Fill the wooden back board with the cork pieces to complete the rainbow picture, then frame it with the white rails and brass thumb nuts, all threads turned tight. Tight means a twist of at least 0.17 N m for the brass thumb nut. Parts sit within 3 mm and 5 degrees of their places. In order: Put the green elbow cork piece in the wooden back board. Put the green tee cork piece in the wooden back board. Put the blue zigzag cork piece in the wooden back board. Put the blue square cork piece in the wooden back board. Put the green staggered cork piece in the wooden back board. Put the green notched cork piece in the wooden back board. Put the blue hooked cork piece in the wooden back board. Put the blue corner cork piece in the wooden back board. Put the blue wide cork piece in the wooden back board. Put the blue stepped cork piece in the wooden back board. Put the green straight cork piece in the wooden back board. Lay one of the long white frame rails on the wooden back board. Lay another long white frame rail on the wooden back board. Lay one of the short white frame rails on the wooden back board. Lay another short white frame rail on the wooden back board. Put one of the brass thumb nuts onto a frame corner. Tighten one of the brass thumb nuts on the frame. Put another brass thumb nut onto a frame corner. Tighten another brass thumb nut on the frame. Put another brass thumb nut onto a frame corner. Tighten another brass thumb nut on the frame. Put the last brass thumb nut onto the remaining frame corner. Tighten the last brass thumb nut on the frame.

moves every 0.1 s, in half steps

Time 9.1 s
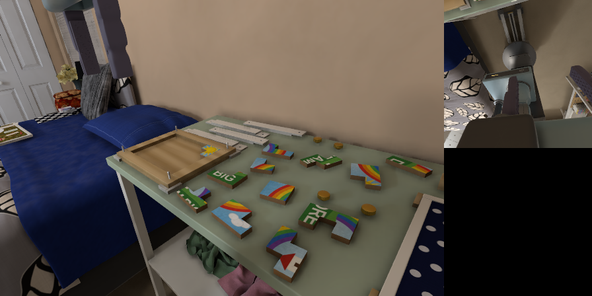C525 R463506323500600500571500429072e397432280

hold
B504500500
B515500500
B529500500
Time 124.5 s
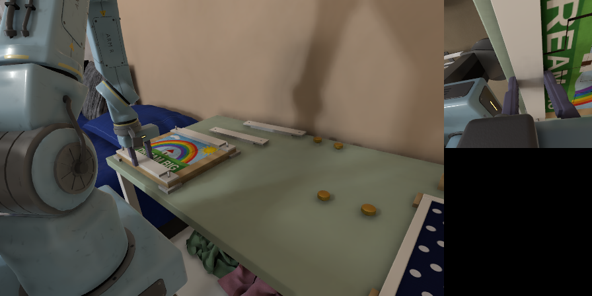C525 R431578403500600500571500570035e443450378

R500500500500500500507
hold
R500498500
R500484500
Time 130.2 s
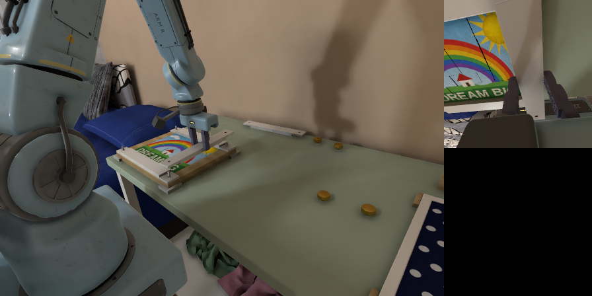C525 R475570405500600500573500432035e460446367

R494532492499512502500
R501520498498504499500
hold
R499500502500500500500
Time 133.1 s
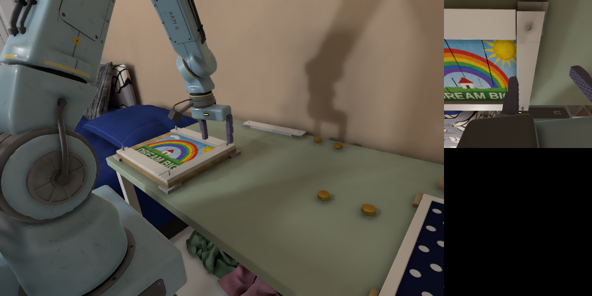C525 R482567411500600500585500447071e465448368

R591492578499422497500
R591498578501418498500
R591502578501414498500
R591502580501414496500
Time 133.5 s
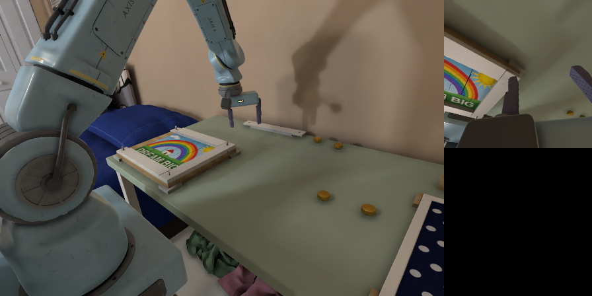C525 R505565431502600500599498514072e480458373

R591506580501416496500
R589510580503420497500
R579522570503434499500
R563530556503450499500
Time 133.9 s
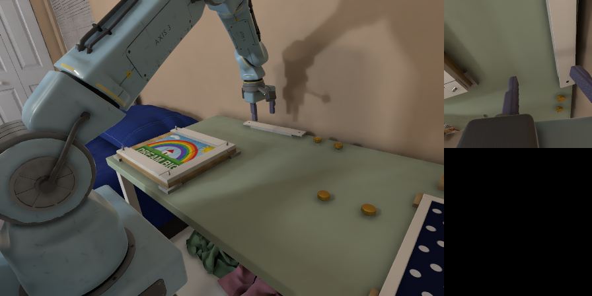C525 R523568447503600503577496564072e494474379

R541538540503466499500
R520540522501478498500
R507530511
hold
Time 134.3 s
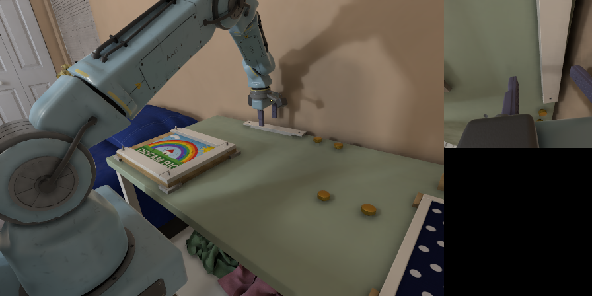C525 R528575451503600504568495574072e498484383

R500500500502500501500
hold
R500502500
R501510503
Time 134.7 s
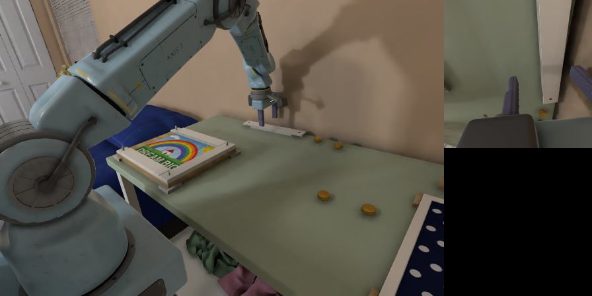C525 R528575451503600504567495574072e499484382

R504522506
R506530508
R504532506
R503526503
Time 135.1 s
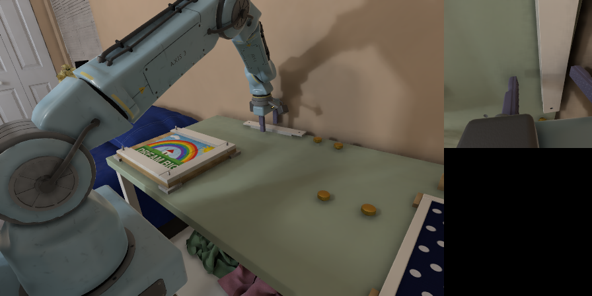C525 R529581452503600504567495574072e500488385

R502520501
R500514500
R500506500500500500484
hold
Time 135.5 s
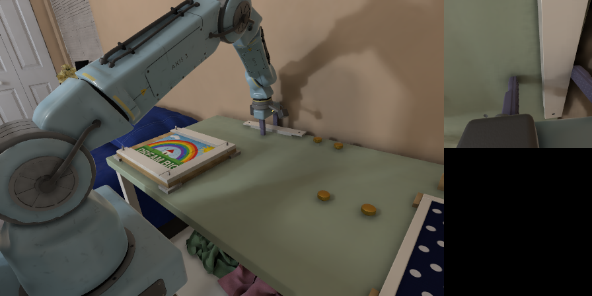C525 R529584452503600504568495574072e501490385

R499500497497500501469
R497498497497500503500
R495498496496500505460
R495498496497500503464
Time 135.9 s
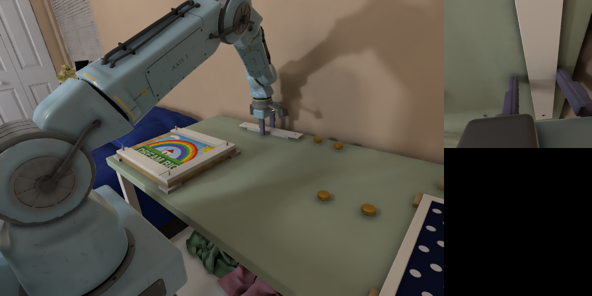C525 R528584452501600502568498574045e501490385

R497500497497500503500
hold
hold
R500482500
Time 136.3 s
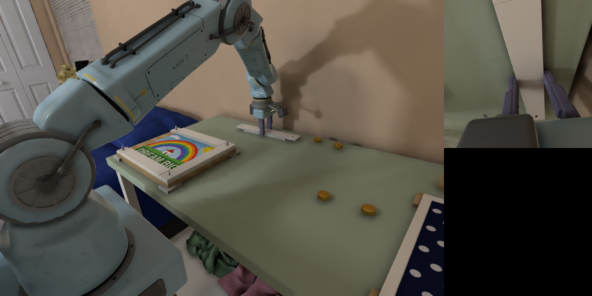C525 R528583451500600501568500574035e501491386

R498462499500502500500
R487438500500512500490
R470428500500522500500
R434430500498532499500
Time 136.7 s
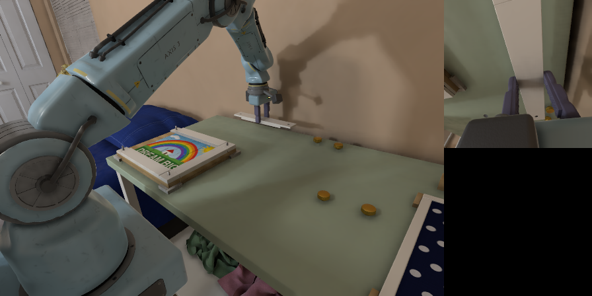C525 R523570451500600501576500565035e497482383

R404444501498540499500
R387466501500546500500
R379482500500552500500
R375494501500558500500
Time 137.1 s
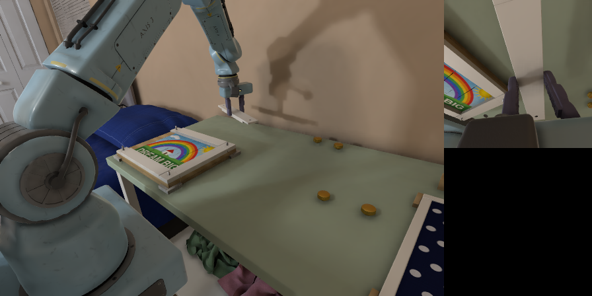C525 R498563452500600501594500533035e482469384

R377498501500560500500
R377500501500562500500
R374500503500564500500
R374500503500564500500
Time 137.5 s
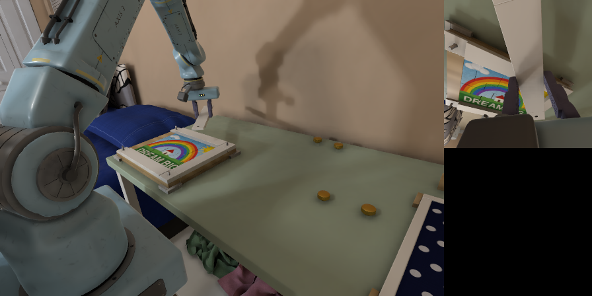C525 R470563452500600501599500486035e464462387

R379498502500560500500
R377498501499558502500
R377502501499554502500
R385508502500546500500
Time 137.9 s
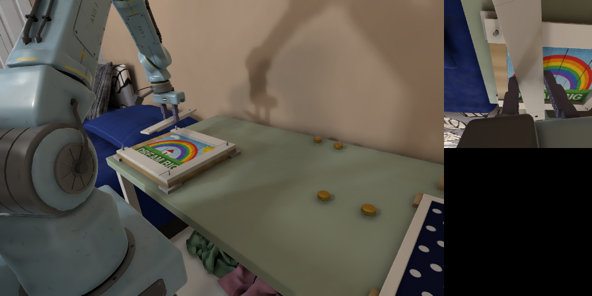C525 R443563452500600501585500447035e446459389

R398516502500538500500
R419528501500530500500
R444538502500520500500
R470538500500512500500
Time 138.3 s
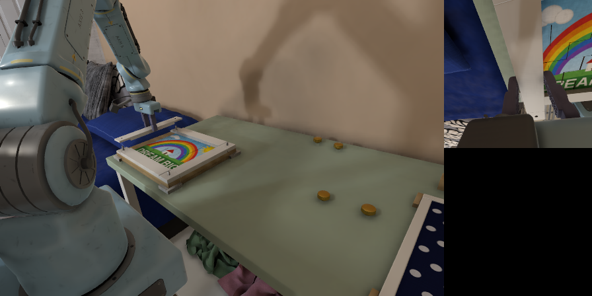C525 R427570452500600500573500431035e434462392

R489532500500506500500
R500518500
hold
hold
hold
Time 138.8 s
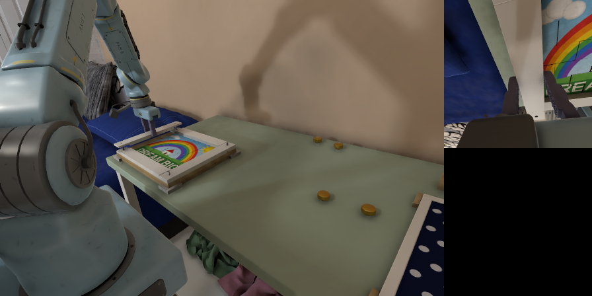C525 R426573452500600500571500430035e432464394

R502502501
R503504499500502500500
R500508500
R500510500
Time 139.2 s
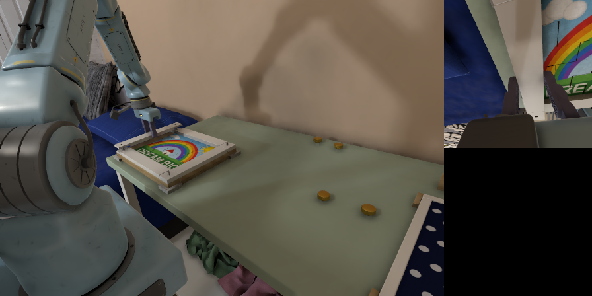C525 R427575452500600500571500429035e432464395

R500510500
R500510500
R499510502
R499512502
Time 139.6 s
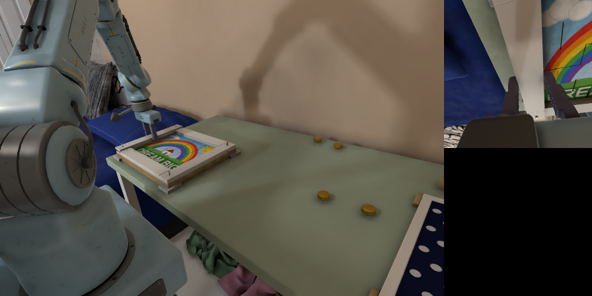C525 R427577452500600500571500429035e432466396

R500510500
R500506500
hold
hold
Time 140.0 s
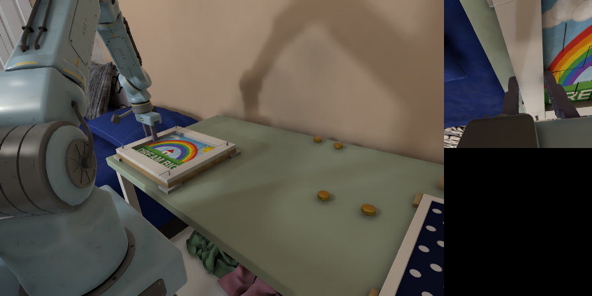C525 R427578452500600500571500429035e432467397

R500500500500500500510
hold
R500500500500500500504
R498498499
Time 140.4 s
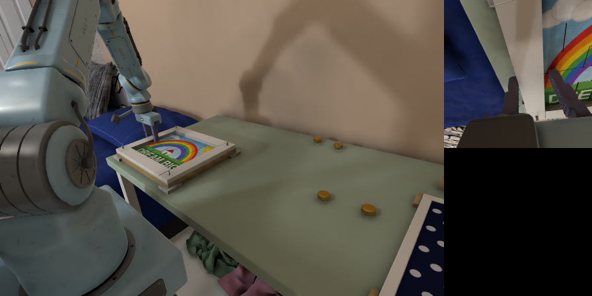C525 R427578452500600500571500429042e432467397

R498496499
R500482500
R502464501500500500490
R520452496
